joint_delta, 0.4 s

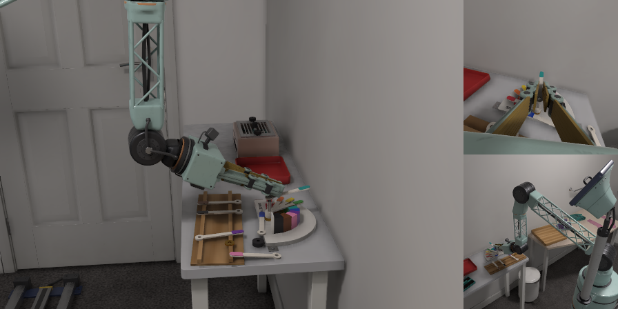R joints -18 61 122 9 -68 1, 910 226 100, 89 13 -43, 14 -99 0, 10. Torso joints 220. Base. Camera 723 -995 649, 6 93 -35, 100 -8 -2

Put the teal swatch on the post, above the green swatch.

R500512498500490502498 B500500500
